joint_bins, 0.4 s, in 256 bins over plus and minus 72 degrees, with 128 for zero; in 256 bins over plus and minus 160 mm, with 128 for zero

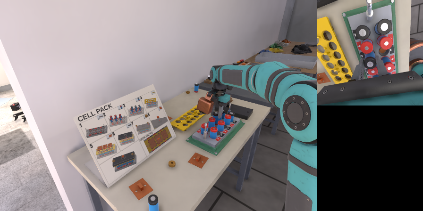R joints 64 10 96 0 74 -134, 363 -619 92, 0 0 -100, -94 35 0, 31. Base. Camera 292 273 605, 36 -81 -46, -92 -39 -5

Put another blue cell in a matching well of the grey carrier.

128 128 130 128 126 128 49 128 128 128
